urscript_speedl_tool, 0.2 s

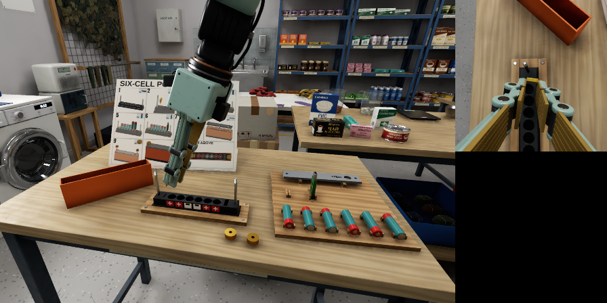R -123 274 497, -36 93 2, 32 10 94, 17. Base. Camera 363, 0 40 92, 100 -1 0

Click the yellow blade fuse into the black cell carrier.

speedl(in_tool([0.005, -0.029, 0.057, -0.16, 0.01, -0.52]), a=5)
rq_move(255)
set_base([0.000, 0.000, 0.00])
